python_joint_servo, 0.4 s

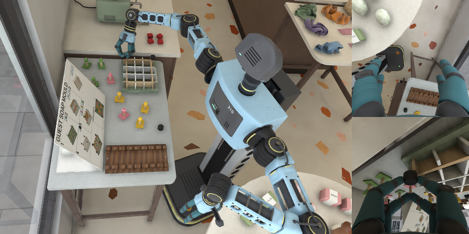R joints 108 106 -115 66 -60 77 4, 328 -639 945, 37 34 -86, -67 74 1, 23, tips 19 -19 130, 19 20 131, -19 5 126, -19 -5 126. L joints 94 84 -82 133 -82 98 46, 345 295 1050, 0 0 -100, 100 -5 0, 112, tips 19 66 131, 19 -66 131, -19 -66 131, -19 66 131. Torso joints 725. Base. Camera 691 454 2031, -35 -46 -81, -90 41 16
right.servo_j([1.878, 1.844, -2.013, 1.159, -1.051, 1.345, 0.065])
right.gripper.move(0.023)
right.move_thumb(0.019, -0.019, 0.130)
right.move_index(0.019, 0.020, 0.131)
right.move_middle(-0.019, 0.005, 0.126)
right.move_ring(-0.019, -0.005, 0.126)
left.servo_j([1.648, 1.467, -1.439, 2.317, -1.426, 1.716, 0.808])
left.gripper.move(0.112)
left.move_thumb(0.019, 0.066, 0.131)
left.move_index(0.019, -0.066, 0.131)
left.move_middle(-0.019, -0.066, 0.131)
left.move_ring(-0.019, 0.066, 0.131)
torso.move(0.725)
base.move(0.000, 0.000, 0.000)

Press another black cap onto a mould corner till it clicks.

right.servo_j([1.875, 1.819, -2.063, 1.124, -1.007, 1.327, 0.036])
right.gripper.move(0.008)
right.move_thumb(0.019, 0.005, 0.119)
right.move_index(0.019, -0.018, 0.109)
right.move_middle(-0.019, -0.016, 0.112)
right.move_ring(-0.019, 0.015, 0.113)
left.servo_j([1.649, 1.463, -1.439, 2.315, -1.425, 1.717, 0.810])
